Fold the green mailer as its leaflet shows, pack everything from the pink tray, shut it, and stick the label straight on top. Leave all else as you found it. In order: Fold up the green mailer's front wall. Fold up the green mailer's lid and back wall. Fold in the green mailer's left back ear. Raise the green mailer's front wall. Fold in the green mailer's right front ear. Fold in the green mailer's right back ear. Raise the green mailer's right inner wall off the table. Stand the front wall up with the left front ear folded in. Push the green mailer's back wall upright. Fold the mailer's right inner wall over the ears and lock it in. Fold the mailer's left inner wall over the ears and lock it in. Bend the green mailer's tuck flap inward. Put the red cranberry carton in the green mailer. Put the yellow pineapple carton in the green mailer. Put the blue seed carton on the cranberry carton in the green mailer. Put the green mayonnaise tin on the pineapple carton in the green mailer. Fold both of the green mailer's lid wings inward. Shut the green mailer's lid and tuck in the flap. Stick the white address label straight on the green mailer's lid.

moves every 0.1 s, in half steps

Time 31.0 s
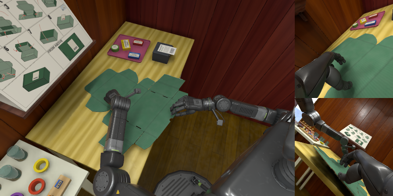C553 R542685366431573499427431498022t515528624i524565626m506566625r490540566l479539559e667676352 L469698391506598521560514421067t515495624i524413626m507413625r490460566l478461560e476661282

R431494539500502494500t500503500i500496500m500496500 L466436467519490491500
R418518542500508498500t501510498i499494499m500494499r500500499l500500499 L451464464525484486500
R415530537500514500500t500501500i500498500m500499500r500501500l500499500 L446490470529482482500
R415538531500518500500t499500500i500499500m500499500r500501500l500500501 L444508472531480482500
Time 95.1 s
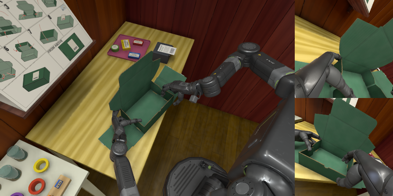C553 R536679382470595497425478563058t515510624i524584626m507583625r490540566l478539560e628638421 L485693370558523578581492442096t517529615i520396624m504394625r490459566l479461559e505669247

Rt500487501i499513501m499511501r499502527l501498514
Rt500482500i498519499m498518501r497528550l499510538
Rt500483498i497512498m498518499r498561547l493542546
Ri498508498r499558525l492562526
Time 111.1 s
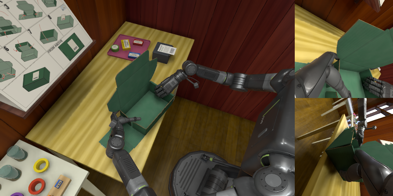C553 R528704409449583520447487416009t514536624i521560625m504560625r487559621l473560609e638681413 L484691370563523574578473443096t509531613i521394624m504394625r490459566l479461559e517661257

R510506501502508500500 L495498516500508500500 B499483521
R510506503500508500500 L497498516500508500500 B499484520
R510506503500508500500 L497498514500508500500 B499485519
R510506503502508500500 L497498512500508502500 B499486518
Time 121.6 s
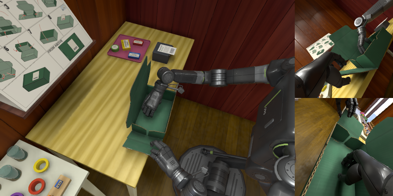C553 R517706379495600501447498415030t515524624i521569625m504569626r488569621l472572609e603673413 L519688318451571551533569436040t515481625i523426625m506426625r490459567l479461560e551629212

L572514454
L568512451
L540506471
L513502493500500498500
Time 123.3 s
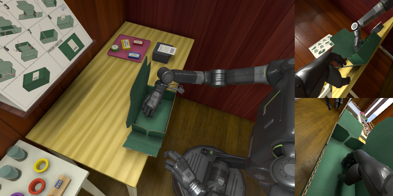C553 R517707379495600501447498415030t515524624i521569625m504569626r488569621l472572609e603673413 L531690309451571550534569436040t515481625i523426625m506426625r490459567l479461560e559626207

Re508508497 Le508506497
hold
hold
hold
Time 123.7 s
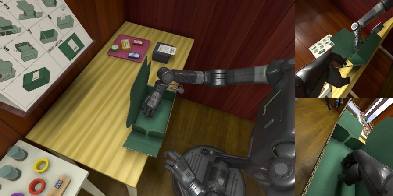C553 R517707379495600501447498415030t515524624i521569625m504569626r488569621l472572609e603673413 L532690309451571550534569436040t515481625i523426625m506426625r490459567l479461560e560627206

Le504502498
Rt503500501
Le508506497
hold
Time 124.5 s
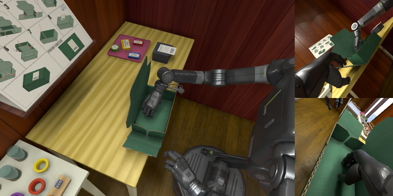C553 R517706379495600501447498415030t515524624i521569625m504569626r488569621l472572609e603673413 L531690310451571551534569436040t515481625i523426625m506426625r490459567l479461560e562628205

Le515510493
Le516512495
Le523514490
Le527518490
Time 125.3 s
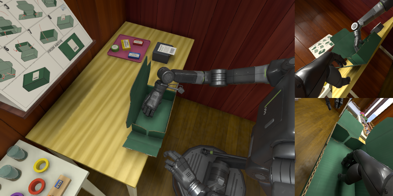C553 R517706379495600501447498415030t515524625i521569625m504569626r488569621l472572609e603673413 L532690309451571550534569436040t515481625i523426625m506426625r490459567l479461560e575637201

Le555540494
hold
hold
L498500504
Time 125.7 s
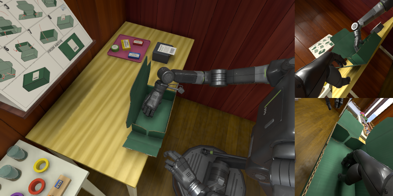C553 R517706379495600501447498415030t515524624i521569625m504569626r488569621l472572609e603673413 L531690309451571550534569436040t515481625i523426625m506426625r490459567l479461560e582642200

hold
hold
Le528520500
Le556542502
Le570554507
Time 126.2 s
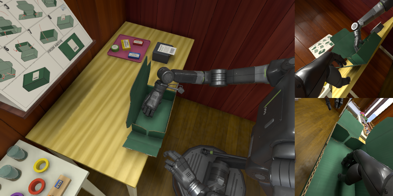C553 R517706379495600501447498415030t515524624i521569625m504569626r488569621l472572609e603673413 L531690309451571550534569436040t515481625i523426625m506426625r490459567l479461560e587646201

Le561548511
Le551540512
Le541532511
Rt503499501 Le529524510
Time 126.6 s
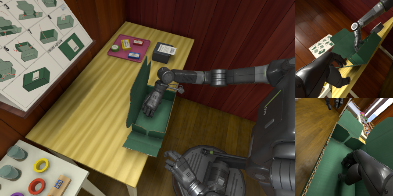C553 R517706379495600501447498415030t515524624i521569625m504569626r488569621l472572609e603673413 L532690309451571550534569436040t515481625i523426625m506426625r490459567l479461560e598655203

hold
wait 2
Lt500501500i500499500
Lt500507501i500492502m500495501r499501502
Lt500517501i499482502m499485502r499500521l502504510
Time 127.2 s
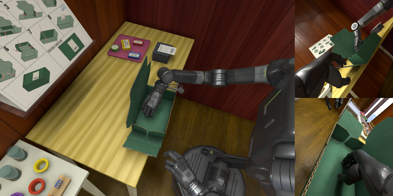C553 R517706379495600501447498415030t515524624i521569625m504569626r488569621l472572609e603673413 L531690309451571551534569436044t515483625i523423626m506425625r490460567l479461560e600656203

Lt500526499i498474499m498476501r497477548l499493535
Lt500523497m498475499r496449551l495462546
Lt500515497i499488497m499483498r498438529l491435528
Lr500457506l494451508
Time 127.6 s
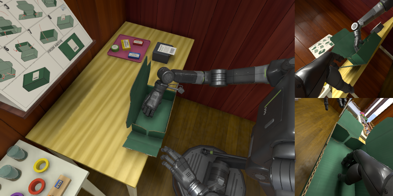C553 R517706379495600501447498415030t515524624i521569625m504569626r488569621l472572609e603673413 L531690309451571551534569436096t515510623i522397625m504396626r486414624l474425609e600656203

Ll499474495
Lr501493498l501492497
L494502494502502500500t500490502i499504501m500505500r500503499l501511504
L484514471506508498500t500484502i499510501m500511500r500510499l500509504e590556535
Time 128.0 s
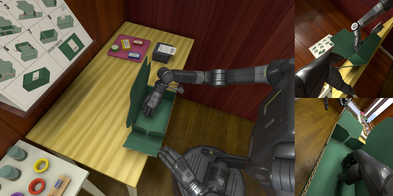C553 R517706379495600501447498415030t515524625i521569625m504569626r488569621l472572609e603673413 L531690309451571551533569436096t515510623i521396625m504395625r488395622l473402606e602657204

L478526446508512499500t500484501i500513500m500512500r500512500l500508503e612576559
L471530432512516499500t500489500i500511500m500512500r500512500l500506501e583574565
Rt503500500 L465534429514520497500t500496500i500511500m500512500r500512500e530558553
Rt503499500 L448528452516522497500t500495500i500506500m500505500r500505500e471550536
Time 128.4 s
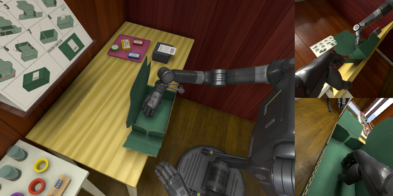C553 R517706379495600501447498415029t515525624i521569625m504569626r488569621l472572609e603673413 L526696296458566562527574439067t515493625i521412626m504411625r488412621l473414609e618672216

L433516487518522497500i500504500m500505500r500505500e426540522
L426504516516520497500t500495500i500501500m500501500
L425498532512518499500t500501500r500501500
Rt503500501 L429496539510516499500t500498500i500502500m500501500r500501500
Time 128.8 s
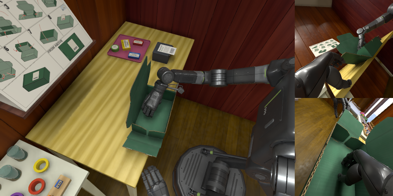C553 R517707379495600501447498415030t515524624i521569625m504569626r488569621l472572609e603673413 L514698296467559574521580444059t515489625i521416625m504415625r488416622l472415609e600679221

L429496541510516499500t501490499i500506500m500504500
L450498528508512499500t500501500i500501500m499500500
L475498514t500503500m500501500
Rt502500501 Le494496496
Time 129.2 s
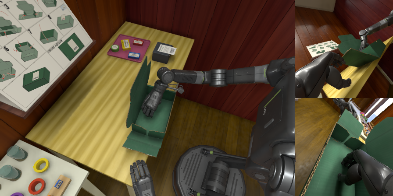C553 R517706379495600501447498415030t516524624i521569625m504569626r488569621l472572609e603673413 L502697302475554580516584448054t515487624i521419625m504416625r488417622l472414609e587683227

Lm500501500
hold
hold
hold
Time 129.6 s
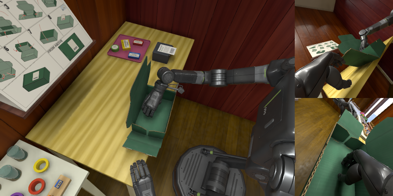C553 R517706379495600501447498415030t515524624i521569625m504569626r488569621l472572609e603673413 L502697302475554580516584448057t515489624i521417625m504417625r488417622l472414609e587682226

L504486524502506500500
L508470547504514500500
L505456561504522500500
L499454560502524502500
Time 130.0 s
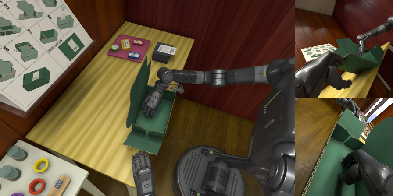C553 R517706379495600501447498415030t515524624i521569625m504569626r488569621l472572609e603673413 L504692310482552583511585449057t515489624i521417625m504417625r488417622l472414609e582682228

L495454560502526502500
L497454564502526500500e434488523
L497460568500528500500e430486529
L496468572498528502500
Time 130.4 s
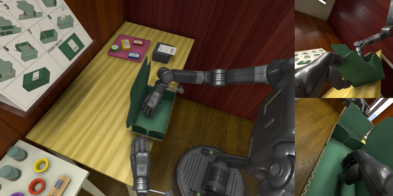C553 R517706379495600501447498415030t515524624i521569625m504569626r488569621l472572609e603673413 L504682324500552586499586448057t515489624i521418625m504417625r488417622l472414609e569680232

L498476574494528502500
L502484574492528503500
L504492571488526505500i500499500
L505498569481524507500
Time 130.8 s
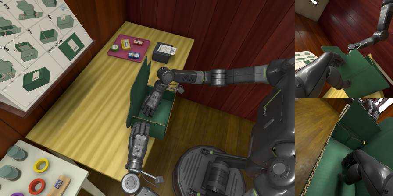C553 R517706379495600501447498415030t515524625i521569625m504569626r488569621l472572609e603673413 L505680337513556582488583445057t515489624i521418625m504417625r488417622l472414609e555678243

L507506561475520510500
L508514551471514514500
Rt501500501 L509522541469506518500e467472509
L509526533466502519500
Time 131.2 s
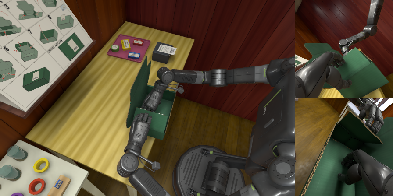C553 R517706379495600501447498415030t516524625i521569625m504569626r488569621l472572609e603673413 L507683348514575565473566430058t515489624i521415625m504417625r488417622l472414609e546673249

Rt501500500 L508526525466498519500
L506526521466496519500i501502500
L507526515466496519500i501503500
L505524512466496519500i500504500
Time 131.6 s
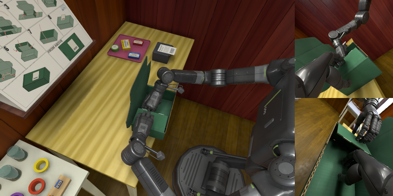C553 R517707379495600501447498415030t515524624i521569625m504569626r488569621l472572609e603673413 L508689350502589546467544416059t515489624i521415625m504417625r488417622l472414609e542668249

L505526510466494519500i500504500
L505528508467494517500i500504500
L504532506469494518500
Rt501499501 L504536506473494516500i500502500
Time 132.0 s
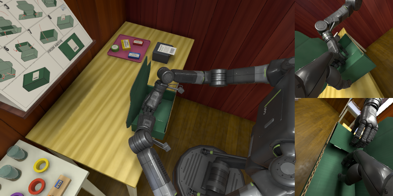C553 R517707379495600501447498415029t515525624i521569625m504569625r488569621l472572609e603673413 L508694351491596527467522408057t515489624i521419625m504417625r488417622l472414609e538664250

L502540504479496514500
L502538502483496511500i500498500
L500524500
L500508500i500498501
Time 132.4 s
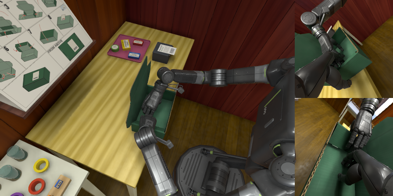C553 R517706379495600501447498415029t515524624i521569625m504569626r488569621l472572609e603673413 L508701351483597515468509406057t515489624i521419625m504417625r488417622l472414609e537664252

Li500498501
Rt500499501 L500500502
hold
hold
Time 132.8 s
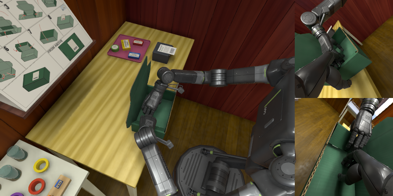C553 R517706379495600501447498415030t515524624i521569625m504569626r488569621l472572609e603673413 L508701350483597515468509406058t515489624i521417626m504417625r488417622l472414609e537664252

hold
Lt501492500i500499500m500508500r500507500l499504500
Lt502482501m499506502r498507501l498512502
Lt501483501i500511500m499508501r498510500l499512501
Lt501483500i501510500m499509500r499510499l499512500
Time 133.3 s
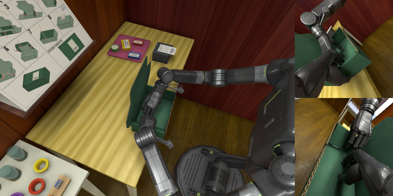C553 R517706379495600501447498415029t515524624i521569625m504569626r488569621l472572609e603673413 L509701351483597515468509406039t516476626i521421626m503423627r486427622l471427611e537664252

Lt502481498m499511499r500510499l500512500
Lt503475495m500512497r501510499l500510499
L500500504500500500500t502475494i500504500m500511496r501510498l501509499
Lt501475494r501511497l502507499
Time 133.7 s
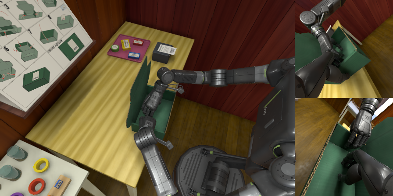C553 R517706379495600501447498415031t515523625i521569625m504569626r488569621l472572609e603673413 L508701349482597514468508405024t517469626i522427626m502433625r486435621l471439610e537664252

Lt501476493r501512496
Rt501501500 Lt500478494m501504499r501512495l503507499
hold
hold
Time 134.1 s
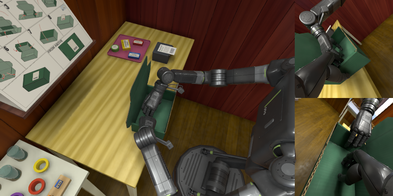C553 R517706379495600501447498415030t515524624i521569625m504569626r488569621l472572609e603673413 L508701349482598513468507406023t516470627i522428626m503435624r486439620l472443610e537664252

L498494500510502497500t499490497i499505499m501498501r502498501l501501499
L495490492516502495500i499507499
L495490492514500497500
Rt501500501 L496492498t498493498i500502500
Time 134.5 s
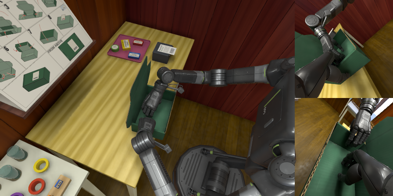C553 R517707379495600501447498415029t516525624i521569625m504569626r488569621l472572609e604673413 L508701349485597520467514407021t517468626i521432625m504432625r487435622l471439610e538664249

Lt499483495i500505499m500504499r500503499l501497499
Rt500499501 Lt501471489i500511497m501507498r500504499
L498492500t502463483i499516495m501509497r500506498
L498492502502500500500t502465484
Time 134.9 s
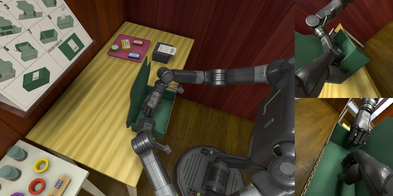C553 R517706379495600501447498415029t515524625i521569625m504569626r488569621l472572609e603673413 L507701348485597521467515407018t517465625i521432625m504433625r487435622l472436609e539664249

Lm500510496r501507498l500501500
L500492502
Li500516495
Rt500499500 L500490500504500498500
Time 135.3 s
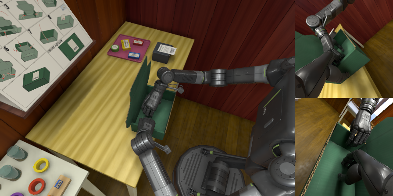C553 R517706379495600501447498415030t515524625i521569625m504569626r488569621l472572609e603673413 L507700348485597521466515407016t517465625i521434625m504434625r487435622l472437609e539664249

L500488500510500497500
hold
L502492502504500498500
Li499512496m500506498r500506498
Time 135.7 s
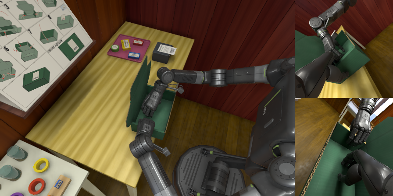C553 R517706379495600501447498415030t515523624i521568625m504569626r488569621l472572609e603673413 L507700348487596525466520408012t517463625i521437624m504437624r488437622l472437609e540665248

Rt500501501
Ri500501501
Ll501501500
Ri500502501 Li500510496m500504498
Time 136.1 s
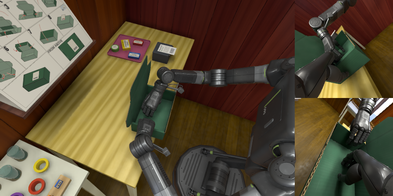C553 R517706379495600501447498415030t515524625i521568626m504569626r488569621l472572609e603673413 L507700348487596525466520408011t517463625i520437624m504437624r487438621l473437609e540665248

Ri500502500 L502490504506500498500
L502488502510502497500r501506498
L502488502510502497500
Lt502469486l500502499
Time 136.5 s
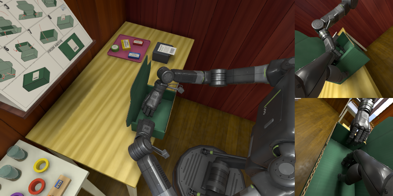C553 R517706379495600501447498415030t515524625i521569625m504569626r488569621l472572609e603673413 L507700348488595530465524409009t517462625i521438624m504438624r487438621l473436609e541666247

Rt499501500i501503500 Lt502470486i500509497
hold
Ll500503500
Li499507498
Rt499502500
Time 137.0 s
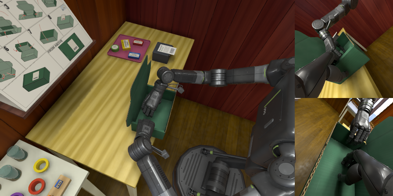C553 R517706379495600501447498415030t515524624i521569625m504569626r488569621l472572609e603673413 L507700348488595530465525410007t517461625i521440624m504439623r488439621l472437609e541666247

Ri500502501 L503492508492498501500m501502500l501502499
L505494510484496505500l501501499e481480509
L505492510486496505500e483482507
Ll500502500
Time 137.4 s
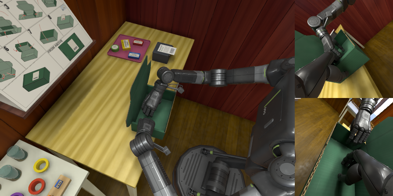C553 R517706379495600501447498415030t515524624i521569625m504569626r488569621l472572609e603673413 L507700348485596522466516407007t517461625i521440624m505439624r488440621l473437608e538663248

L504492506498498500500t502469486i500508497m500503499
hold
Ll500503500
Lm500504498
